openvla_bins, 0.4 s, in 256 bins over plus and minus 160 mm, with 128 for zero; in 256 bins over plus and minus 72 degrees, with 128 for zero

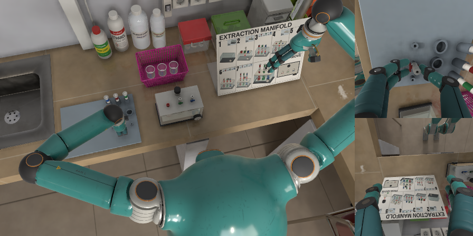R 385 -188 922, -1 40 92, -97 21 -10, 126, tips 0 -75 146, 12 74 147, -12 74 147. L -246 32 1201, -7 19 98, -24 -96 17, 17, tips 0 17 146, 12 -17 147, -12 -16 147. Base. Camera 1156, 1 -40 -92

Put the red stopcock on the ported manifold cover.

128 128 128 128 128 128 255 128 128 128 128 128 128 128 128 128 129 122 113 128 128 128 2 128 127 128 128 129 128 128 129 128 128 128 128
